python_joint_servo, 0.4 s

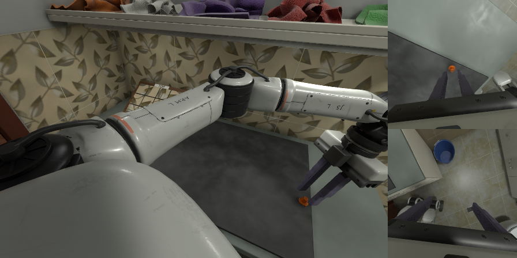R joints 135 61 -117 102 -67 98 -142, 419 -336 219, 0 0 -100, 0 -100 0, 128. L joints 90 14 -92 62 -83 101 24, 515 116 57, -22 10 -97, -41 -91 0, 32. Torso joints 314. Base. Head 56 38. Camera 118 72 475, 44 65 -62, 83 -56 0
right.servo_j([2.350, 1.064, -2.048, 1.786, -1.176, 1.712, -2.478])
right.gripper.move(0.128)
left.servo_j([1.571, 0.251, -1.609, 1.084, -1.453, 1.760, 0.418])
left.gripper.move(0.032)
torso.move(0.314)
base.move(0.000, 0.000, 0.000)
head.move(0.978, 0.663)

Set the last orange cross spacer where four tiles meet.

left.servo_j([1.556, 0.262, -1.606, 1.083, -1.446, 1.743, 0.507])
